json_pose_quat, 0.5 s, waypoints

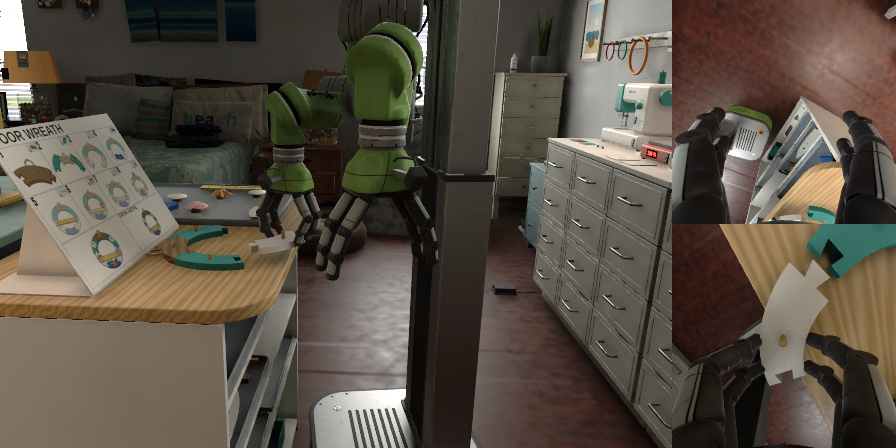R 285 239 43, 0 -1 -100, 84 -55 1, 46, tips 18 -30 146, 18 31 146, -18 30 146, -18 -30 146. L 171 619 120, 0 0 -100, 95 33 0, 126, tips 18 74 147, 18 -74 147, -18 -74 147, -18 74 147. Base. Camera 297 1309 359, -10 -96 -26, -100 10 1
{"right": {"position": [0.285, 0.239, 0.043], "rotation": [0.004, 0.880, 0.474, -0.001], "gripper": 0.046, "thumb": [0.018, -0.030, 0.146], "index": [0.018, 0.031, 0.146], "middle": [-0.018, 0.030, 0.146], "ring": [-0.018, -0.030, 0.146]}, "left": {"position": [0.171, 0.619, 0.120], "rotation": [0.000, -0.580, -0.814, -0.001], "gripper": 0.126, "thumb": [0.018, 0.074, 0.147], "index": [0.018, -0.074, 0.147], "middle": [-0.018, -0.074, 0.147], "ring": [-0.018, 0.074, 0.147]}, "base": [0.000, 0.000, 0.000]}

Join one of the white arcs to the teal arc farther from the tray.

{"right": {"position": [0.298, 0.243, 0.040], "gripper": 0.031, "thumb": [0.018, -0.020, 0.144], "index": [0.018, 0.016, 0.143], "middle": [-0.018, 0.015, 0.143], "ring": [-0.018, -0.015, 0.142]}}
